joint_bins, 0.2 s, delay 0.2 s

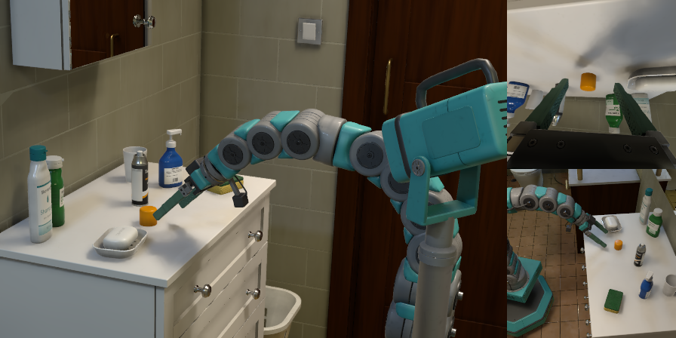R joints -17 -1 5 22 -17 18 10, 589 83 790, 71 10 -70, -14 99 0, 80. Torso joints 104. Camera -573 1308 1402, 58 -76 -30, -78 -62 4

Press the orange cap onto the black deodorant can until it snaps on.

128 128 128 128 128 127 128 255 128
